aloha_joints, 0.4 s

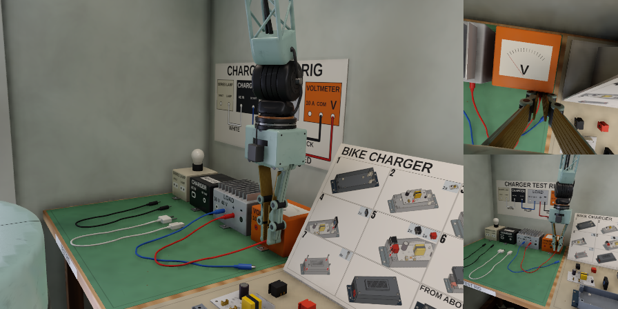R joints 65 51 110 0 19 25, 339 -658 59, 0 0 -100, -100 0 0, 10. Torso joints 230. Camera -359 -101 398, 83 -53 -18, -54 -84 2
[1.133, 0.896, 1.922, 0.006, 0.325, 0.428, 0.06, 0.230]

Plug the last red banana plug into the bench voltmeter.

[1.133, 0.897, 1.922, 0.006, 0.325, 0.429, 0.21, 0.230]
